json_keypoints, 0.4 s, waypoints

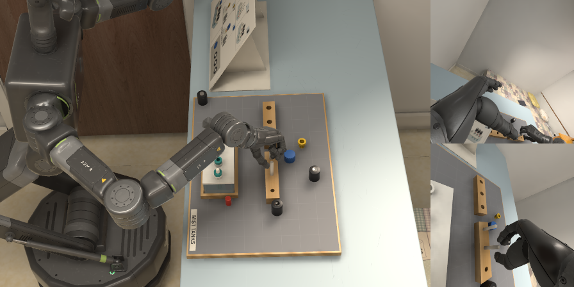R 630 -246 110, 23 -21 -95, 67 74 0, 21, tips 15 29 124, 24 65 125, 6 65 125, -10 40 66, -21 39 60. L 573 214 415, 20 -95 -24, -97 -22 5, 96, tips 15 12 123, 21 -106 124, 4 -106 125, -13 -107 122, -28 -104 102. Base. Camera 558 -1422 1637, -4 63 -77, 100 -2 -7
{"right": {"points": [601.9, -220.0, 224.1, 616.0, -261.0, 110.3, 643.7, -230.5, 110.2], "thumb": [14.7, 28.9, 124.2], "index": [23.6, 65.1, 125.0], "middle": [6.4, 65.3, 124.9], "ring": [-10.2, 40.2, 65.9], "little": [-21.1, 38.7, 59.5]}, "left": {"points": [549.3, 328.1, 443.8, 516.8, 201.4, 417.9, 629.8, 226.8, 411.6], "thumb": [15.0, 12.0, 123.1], "index": [21.1, -105.7, 124.2], "middle": [4.0, -106.2, 125.3], "ring": [-12.6, -106.9, 121.5], "little": [-28.1, -104.4, 102.2]}, "base": [0.0, 0.0, 0.000]}

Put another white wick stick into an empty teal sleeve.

{"right": {"points": [601.8, -219.8, 212.4, 615.9, -260.7, 98.6, 643.4, -230.3, 98.4], "thumb": [14.9, 28.9, 124.2], "middle": [6.3, 65.3, 124.9], "ring": [-10.2, 40.1, 65.9], "little": [-20.7, 38.8, 59.6]}, "left": {"points": [549.3, 328.2, 444.0, 516.7, 201.6, 418.0, 629.8, 227.0, 411.7]}}
